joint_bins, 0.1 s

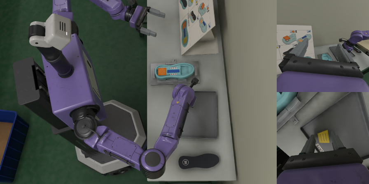R joints 96 52 72 108 67 76 -13, 507 -171 835, 13 16 -98, 75 -67 -1, 53. L joints 150 86 29 143 5 17 76, 483 143 1077, 76 -65 -11, -65 -76 -4, 94. Torso joints 690. Base. Camera 315 -665 2267, -1 40 -92, 95 -28 -13

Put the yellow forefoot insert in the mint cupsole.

127 128 128 127 128 127 128 144 128 128 128 128 128 128 128 255 128 128 128 128
